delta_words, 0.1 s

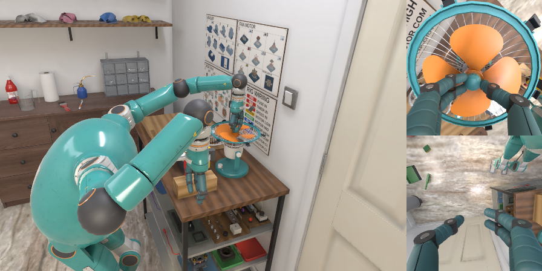R -1 490 631, 1 100 0, -29 1 96, 36, tips 0 -27 145, 12 26 147, -12 26 146. L 175 581 1263, 0 100 0, -50 0 -87, 21, tips 0 18 143, 12 -20 146, -12 -20 146. Base. Camera 821, 1 44 90, 100 -3 0

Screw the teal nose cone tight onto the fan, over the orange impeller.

R right 0t500500500i500500499m500500500 L down 1 cw 8 close 15t500477490i500520493m500520492 B500500500
